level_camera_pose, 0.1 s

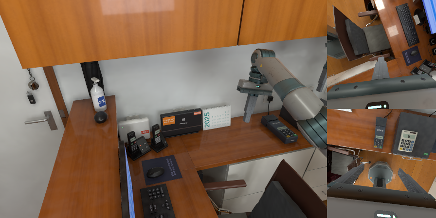R 826 491 949, 0 100 0, 98 0 22, 128. L 339 525 745, -15 97 -20, -99 -15 1, 0. Camera 907, -2 52 85, 100 4 0
R707623487500600500598500522128 L585631436485597480401485501000

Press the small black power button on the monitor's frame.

L570641432472591470405477518000
